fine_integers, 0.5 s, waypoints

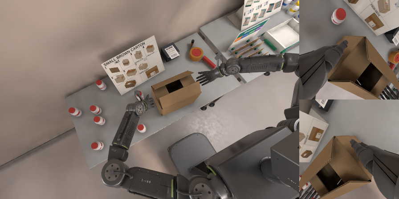R 500 -130 256, 14 96 -23, 28 -26 -92, 24, tips 47 87 63, 23 120 81, 4 127 89, -15 122 82, -33 103 72. L 519 133 256, 0 -97 -23, -31 -22 92, 24, tips 46 -87 63, 22 -119 83, 4 -129 86, -15 -122 82, -34 -103 71. Base. Camera 260 257 1061, 32 -9 -95, -47 -88 -8
50031,-13017,25588,-18100,-1552,-3304,2355,4673,8728,6255,2258,12017,8134,372,12670,8857,-1496,12165,8187,-3322,10288,7191,51871,13280,25564,17844,-2888,2240,2428,4621,-8709,6261,2219,-11917,8332,380,-12878,8589,-1468,-12174,8162,-3359,-10327,7133,0,0,0

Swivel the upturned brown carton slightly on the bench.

49772,-9920,23621,-18030,-1849,-3689,2410,4600,8723,6226,2257,12011,8141,403,12953,8425,-1493,12167,8182,-3322,10287,7193,51274,10356,23602,17828,-3143,2657,2460,4616,-8711,6263,2261,-12077,8045,428,-12874,8552,-1452,-12168,8153,-3360,-10317,7143,16,-1,5
